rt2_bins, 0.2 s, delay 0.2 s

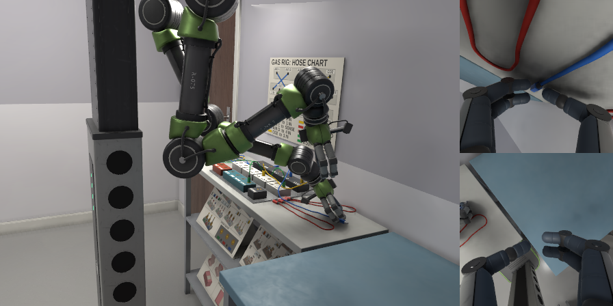R 357 -342 1063, 12 -31 -94, -48 -85 21, 16, tips 0 -17 130, 12 16 131, -12 16 130. L 552 -212 858, 20 -68 -71, 79 54 -30, 16, tips 0 17 129, 12 -16 131, -12 -16 131. Base. Camera -235 -1015 1334, 41 88 -24, 91 -42 3

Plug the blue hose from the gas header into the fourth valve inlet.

0 128 128 128 128 128 128 223 128 128 128 128 128 128 128 128 128 128 128 127 128 128 128 245 128 128 128 128 128 128 128 128 128 128 128 128
